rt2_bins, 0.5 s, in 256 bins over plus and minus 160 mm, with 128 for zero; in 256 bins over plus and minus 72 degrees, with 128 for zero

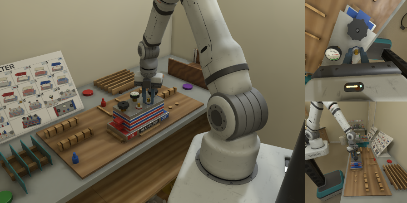R 422 -332 136, 0 0 -100, -98 -21 0, 23. Base. Camera 55 580 703, 31 -81 -50, -93 -36 1

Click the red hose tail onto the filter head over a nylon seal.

0 128 128 130 128 128 128 172 128 128 128
